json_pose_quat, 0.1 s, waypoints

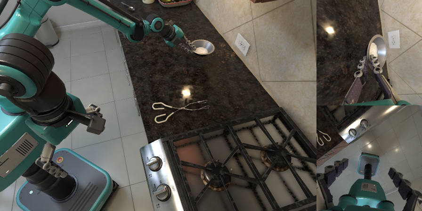R 528 93 323, 0 0 -100, 0 -100 0, 116. L 507 828 111, 53 52 -67, 48 47 74, 7. Camera 789 11 753, -31 52 -80, 87 49 -2
{"right": {"position": [0.528, 0.093, 0.323], "rotation": [0.001, 1.000, 0.000, -0.001], "gripper": 0.116}, "left": {"position": [0.507, 0.828, 0.111], "rotation": [0.158, 0.356, 0.842, 0.374], "gripper": 0.007}}

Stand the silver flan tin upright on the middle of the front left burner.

{"right": {"rotation": [0.001, 1.000, 0.000, 0.000]}, "left": {"position": [0.521, 0.802, 0.111], "rotation": [0.158, 0.354, 0.844, 0.372], "gripper": 0.000}}
